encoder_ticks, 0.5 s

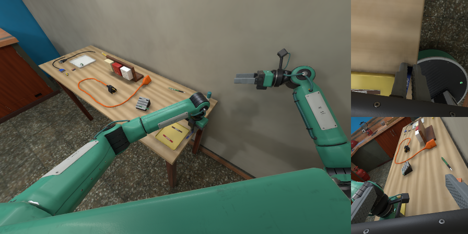R joints 12 54 8 106 -67 64 -27, 578 -371 275, 51 82 -25, 74 -57 -36, 110. L joints 57 -8 -76 76 -126 98 26, 505 -178 12, -1 1 -100, -77 -63 0, 8. Torso joints 636. Camera 129 -15 621, 62 -10 -78, -16 -99 0
2181,2661,2141,3251,1285,2773,1742,110,2696,1961,1184,2909,610,3163,2343,8,636

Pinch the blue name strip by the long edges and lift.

2183,2662,2140,3252,1285,2773,1743,110,2709,1922,1205,2829,602,3156,2342,7,635
